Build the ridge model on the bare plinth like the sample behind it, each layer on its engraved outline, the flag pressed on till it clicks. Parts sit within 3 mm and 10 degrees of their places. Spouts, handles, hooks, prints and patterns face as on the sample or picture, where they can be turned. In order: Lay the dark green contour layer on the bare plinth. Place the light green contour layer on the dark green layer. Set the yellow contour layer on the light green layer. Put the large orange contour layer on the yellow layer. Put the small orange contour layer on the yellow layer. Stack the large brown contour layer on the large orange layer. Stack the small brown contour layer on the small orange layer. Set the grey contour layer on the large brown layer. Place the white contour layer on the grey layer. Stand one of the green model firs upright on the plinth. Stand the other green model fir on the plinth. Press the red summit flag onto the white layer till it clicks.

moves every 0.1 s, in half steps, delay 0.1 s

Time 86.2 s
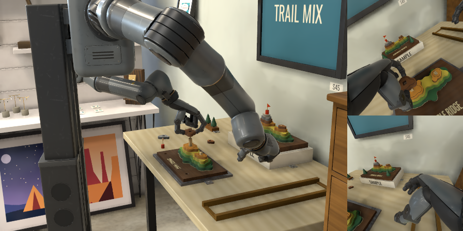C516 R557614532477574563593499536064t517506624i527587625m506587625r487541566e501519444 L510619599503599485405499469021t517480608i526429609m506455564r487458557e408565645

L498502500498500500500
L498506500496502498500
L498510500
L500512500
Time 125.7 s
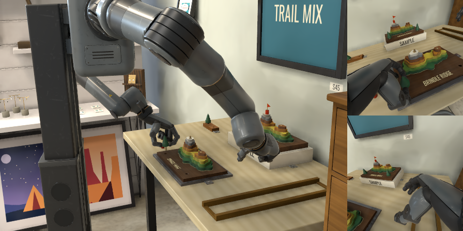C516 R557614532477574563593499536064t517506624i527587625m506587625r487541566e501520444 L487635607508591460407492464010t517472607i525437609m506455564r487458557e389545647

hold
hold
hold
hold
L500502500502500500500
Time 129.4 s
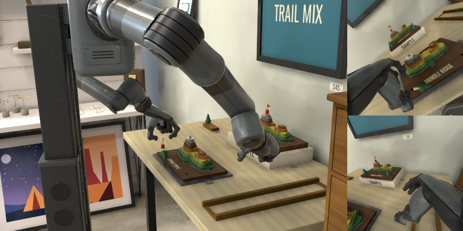C516 R557614532477574563593499536064t517506624i527587625m506587625r487541566e501520444 L485625603501600500407501463023t517481608i526426609m506456575r487460567e387550637

hold
hold
hold
Li500500501
Lt500503505i500495507
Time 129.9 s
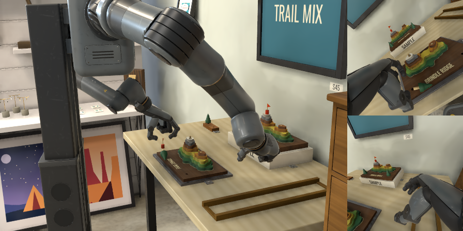C516 R557614532477574563593499536064t517506624i527587625m506587625r487541566e501519444 L485625603501600500407501463023t517481608i526426609m506456575r487460567e387550636

Lt500512513i501485515
Lt500524515i502474514
Lt500528509i502475507
hold
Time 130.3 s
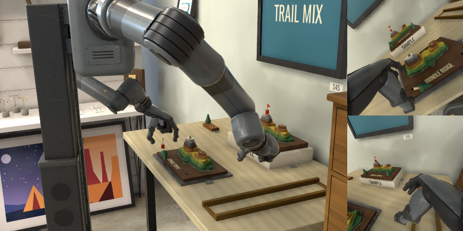C516 R557614532477574563593499536064t517506624i527587625m506587625r487541566e501519444 L485625603501600500407501463051t517498623i528404625m506456575r487460567e387550636

hold
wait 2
L500498500t500497501i500503501
L500492500t500492501i499509501
L500486498504500500500t500489501i499511501
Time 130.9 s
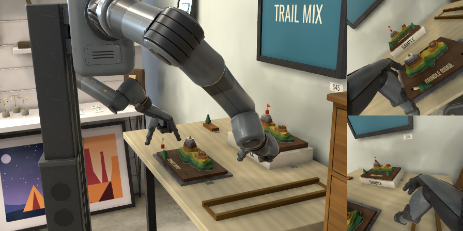C516 R557614532477574563593499536064t517506624i527587625m506587625r487541566e501519444 L485625603501600500407501463070t517512622i529395624m506456575r487460567e387550636

L500480496508502502500t500489501i499512500
L502482494514502502500t500488500i499511500
L502490492520500503500t500487500i499512500
L502498488528500505500t500488500i499512500
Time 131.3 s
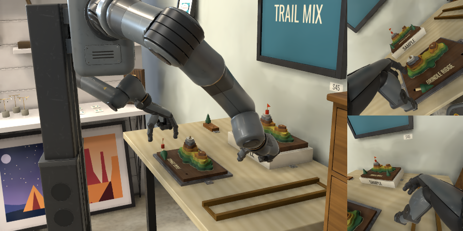C516 R557614532477574563593499536064t517506624i527587625m506587625r487541566e501519444 L485621603501600506407503464049t517499624i528410625m506456575r487460567e387551635

L502500486532502505500t500488500i499511500
L502500486534502507500t500494500i500506500
L502500486536502507500m500500499r500500499
L502502486538502507500t500503500i500502500m500499500r500500501
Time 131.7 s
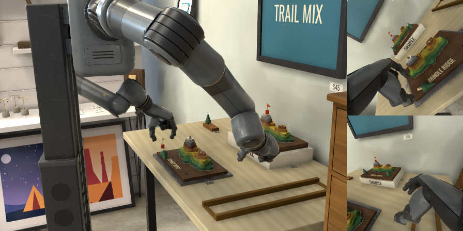C516 R557614532477574563593499536064t517506624i527587625m506587625r487541566e501519444 L485621601497596529406508466029t517485624i526423625m506456575r487460567e390558626

L501502484538500505500t500498500i500504500m500499500r500500501
L501502484538500505500t500497500m500500501r500500501
L500504486538502507500t500495500
L502504488534502507500t500498500i500503500m500501500r500500499
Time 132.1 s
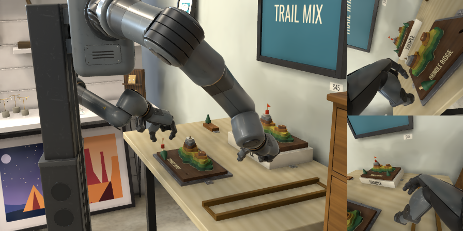C516 R557614532477574563593499536064t517506624i527587625m506587625r487541566e501519444 L486621598494583555406514469027t517484624i526427625m506456575r487460567e396564617

L502504488532502505500t500494499i499507499m500500498r500500498
L500504490526502503500t500499500i500501500m500500499r500500499
L500502492520500503500t499499500i500498500
L500502494514500504500m500500501r500500501e520514495
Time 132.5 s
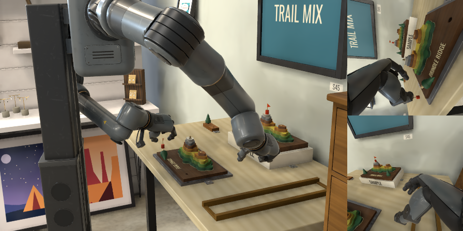C516 R557614532477574563593499536064t517506624i527587625m506587625r487541566e501519444 L486621596493568573405517475019t517479623i525432625m506456574r487460566e401568612

L500502498510500502500e520514507
L500504500i500499500e516512511
L500508500e514508512
L500516500e510506508
